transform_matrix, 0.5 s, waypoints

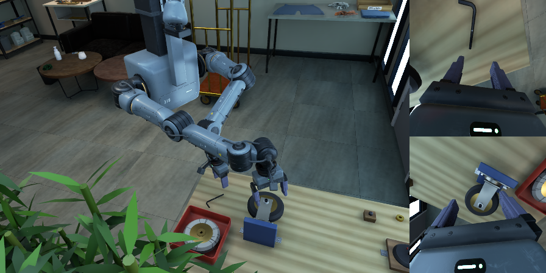R 731 -95 207, 15 9 -98, -43 -89 -14, 94. L 452 -79 73, 3 11 -99, -97 23 -1, 61. Base. Camera 1129 -689 1014, -62 50 -60, 66 75 -7
right matrix: 0.889 -0.432 0.151 0.731 -0.448 -0.890 0.086 -0.095 0.097 -0.145 -0.985 0.207; gripper: 0.094
left matrix: -0.224 -0.974 0.032 0.452 -0.968 0.226 0.110 -0.079 -0.114 -0.006 -0.993 0.073; gripper: 0.061
base: 0.000 0.000 0.000

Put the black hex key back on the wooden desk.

right matrix: 0.889 -0.432 0.151 0.731 -0.448 -0.890 0.086 -0.095 0.097 -0.144 -0.985 0.207
left matrix: -0.226 -0.974 0.025 0.431 -0.967 0.228 0.111 -0.040 -0.113 0.001 -0.994 0.113; gripper: 0.094
